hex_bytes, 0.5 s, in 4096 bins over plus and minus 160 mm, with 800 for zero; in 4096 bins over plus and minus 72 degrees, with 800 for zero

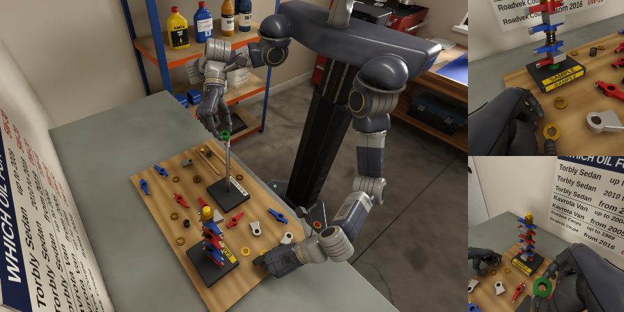R -24 487 567, 38 88 -28, -60 1 -80, 16, tips 15 24 124, 15 66 126, 6 44 66, -10 42 59, -22 41 54. L 112 779 327, -22 88 42, 89 0 46, 22, tips 17 -21 106, 17 -73 107, 6 -43 74, -10 -40 67, -22 -39 60. Base. Camera 808, 1 72 70, 100 -1 0

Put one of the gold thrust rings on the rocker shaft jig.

7FC7D68DA800800800FE48008008008008008008008008008008008008008008007E97F9906800800800C3B800800800800800800800800800800800800800800800800800800
